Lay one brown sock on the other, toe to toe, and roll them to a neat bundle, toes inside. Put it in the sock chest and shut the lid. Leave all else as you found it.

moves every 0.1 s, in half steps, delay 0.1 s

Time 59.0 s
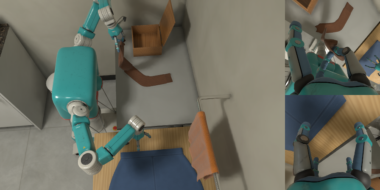C560 R490819358500600500492500600126t500427623i572500623m500572623r428500623e436770310 L463759495529596498595471495000t500509624i588500615m500497617r412500615e433732562

hold
hold
hold
L499498504498494500500
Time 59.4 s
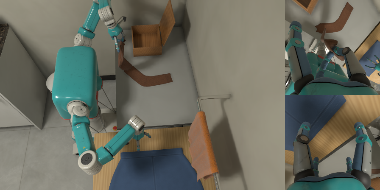C560 R490819358500600500492500600126t500427623i572500623m500572623r428500623e436770310 L463759495529596498595471495000t500509624i588500615m500497617r412500615e433732562

L497498510496486501500
L494500517494476499500
L491502523490468499500
L489502526488464502500
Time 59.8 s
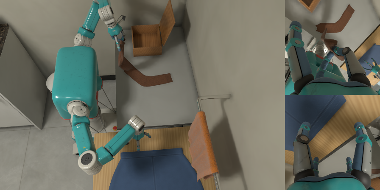C560 R490819358500600500492500600126t500427623i572500623m500572623r428500623e436770310 L463759498530595499595470508000t500509624i588500615m500497617r412500615e430732565

L489502528488462502500
L492502529488460502500
L490502530488460502500
L489502528488460500500
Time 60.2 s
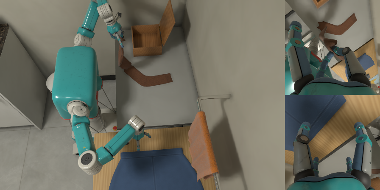C560 R490819358500600500492500600126t500427623i572500623m500572623r428500623e436770310 L461760504529596498589474538000t500509624i588500615m500497617r412500615e425734570

L489502528490460499500
L491502527490462501500
L491502525490466501500e474506517
L492500519492474501500
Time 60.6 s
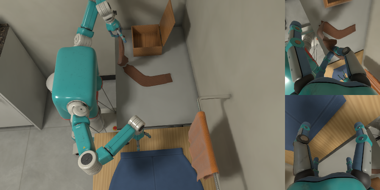C560 R490819358500600500492500600126t500427623i572500623m500572623r428500623e436770310 L459762510529596499574478564000t500509624i588500615m500497617r412500615e420736574

L495498511494482501500
L499500504
hold
L498498500
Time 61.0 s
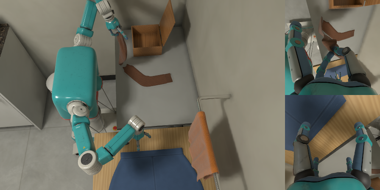C560 R490819358500600500492500600126t500427623i572500623m500572623r428500623e436770310 L458762512529596498566481572000t500509624i588500615m500497617r412500615e419736575

hold
hold
hold
hold
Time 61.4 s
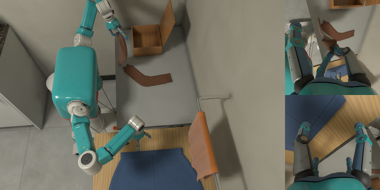C560 R490819358500600500492500600126t500427623i572500623m500572623r428500623e436770310 L458762512529596498567481572000t500509624i588500615m500497617r412500615e419736575

hold
hold
hold
hold
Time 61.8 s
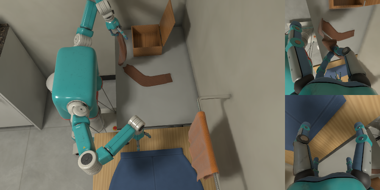C560 R490819358500600500492500600126t500427623i572500623m500572623r428500623e436770310 L458762512529596498567481572000t500509624i588500615m500497617r412500615e419736575

hold
hold
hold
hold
